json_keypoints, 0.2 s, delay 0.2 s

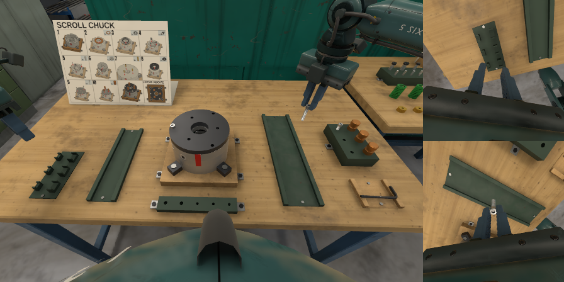R 535 -247 1030, -1 0 -100, -76 -65 1, 12. L 409 443 1028, 1 0 -100, -49 -87 -1, 29. Base. Head 2 47. Camera 109 2 1331, 68 2 -73, 3 -100 0
{"right": {"points": [535.7, -246.5, 1149.6, 546.9, -236.4, 1029.5, 522.8, -257.2, 1029.7]}, "left": {"points": [407.4, 442.8, 1147.7, 397.0, 421.9, 1027.5, 420.9, 464.4, 1028.0]}, "base": [0.0, 0.0, 0.000], "head": [0.028, 0.820]}

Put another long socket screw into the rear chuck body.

{"right": {"points": [537.4, -124.0, 1171.0, 538.8, -113.9, 1051.0, 534.8, -133.5, 1051.0]}, "left": {"points": [407.3, 443.1, 1147.4, 396.9, 422.1, 1027.2, 420.8, 464.6, 1027.6]}}
